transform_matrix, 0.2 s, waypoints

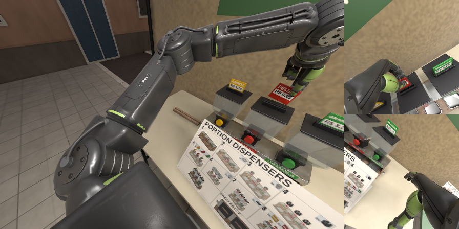R 331 -298 328, 0 1 -100, 100 1 0, 96, tips 15 -26 115, 21 120 115, 4 120 116, -13 121 113, -28 116 93. L 589 22 414, 8 -9 -99, -100 1 -8, 0, tips 14 -41 124, 23 -55 125, 6 -54 125, -10 -43 56, -22 -42 51. Base. Head 47 43. Camera 79 58 615, 50 53 -68, 73 -68 0
right matrix: -0.007 1.000 -0.004 0.331 1.000 0.007 0.005 -0.298 0.005 -0.004 -1.000 0.328; gripper: 0.096; thumb: 0.015 -0.026 0.115; index: 0.021 0.120 0.115; middle: 0.004 0.120 0.116; ring: -0.013 0.121 0.113; little: -0.028 0.116 0.093
left matrix: -0.021 -0.996 0.082 0.589 -0.996 0.014 -0.088 0.022 0.086 -0.083 -0.993 0.414; gripper: 0.000; thumb: 0.014 -0.041 0.124; index: 0.023 -0.055 0.125; middle: 0.006 -0.054 0.125; ring: -0.010 -0.043 0.056; little: -0.022 -0.042 0.051
base: 0.000 0.000 0.000
head: 0.818 0.751

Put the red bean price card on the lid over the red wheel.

right matrix: -0.007 1.000 -0.003 0.330 1.000 0.007 0.005 -0.298 0.005 -0.003 -1.000 0.328; little: -0.029 0.118 0.091
left matrix: -0.022 -0.996 0.081 0.589 -0.996 0.015 -0.089 0.022 0.087 -0.083 -0.993 0.409; thumb: 0.016 -0.059 0.117; index: 0.022 -0.048 0.122; middle: 0.005 -0.045 0.121; ring: -0.011 -0.043 0.055; little: -0.021 -0.041 0.051
